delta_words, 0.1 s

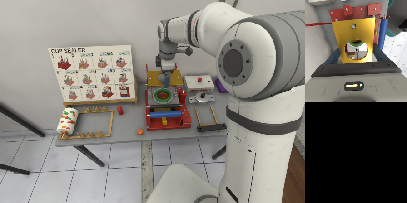R 58 470 493, 0 100 1, 6 1 -100, 100. Base. Head 36 53. Camera 736, 0 80 60, 100 0 0

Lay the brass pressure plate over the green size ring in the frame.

R down 32 close 13 B500500500
